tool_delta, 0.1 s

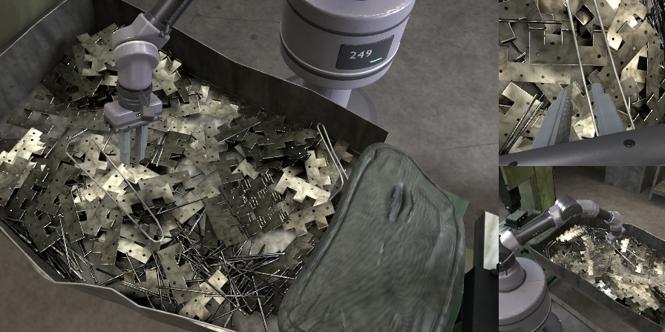R -250 909 577, -17 94 -30, -74 -32 -59, 26. Camera 1042, 1 86 52, 100 -1 0

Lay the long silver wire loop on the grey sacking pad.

R499502522499500500500
